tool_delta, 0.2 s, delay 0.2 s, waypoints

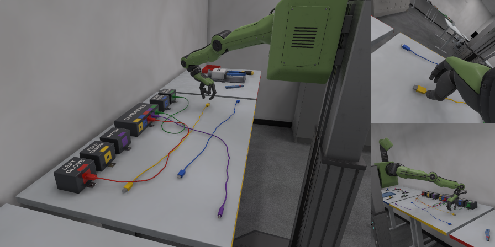R 119 458 1374, 4 100 -4, 86 -5 -50, 30, tips 15 24 125, 24 69 125, 6 69 125, -10 41 66. Base. Camera 517, 0 41 91, 100 1 0

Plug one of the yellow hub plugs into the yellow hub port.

R499498519500500500499t500500500r500500500 B500500499
